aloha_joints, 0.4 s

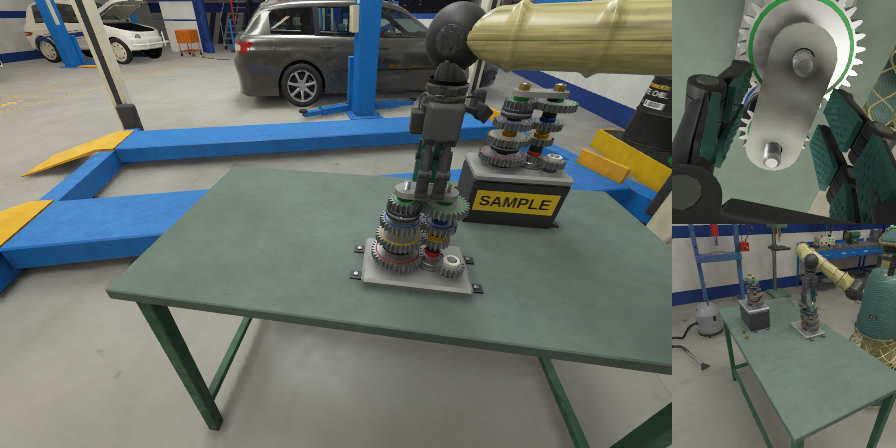R joints 151 53 48 114 -56 -88 -22, 601 -289 221, 0 0 -100, -94 35 0, 56. Torso joints 398. Base. Head -11 35. Camera 136 -18 483, 80 -16 -58, -20 -98 0
[2.642, 0.923, 0.837, 1.988, -0.970, -1.539, -0.391, 0.50, 0.398, 0.000, 0.000, 0.000, -0.198, 0.615]

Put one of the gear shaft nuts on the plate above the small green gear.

[2.601, 0.859, 0.837, 1.840, -0.997, -1.633, -0.531, 0.50, 0.397, 0.000, 0.000, 0.000, -0.197, 0.615]
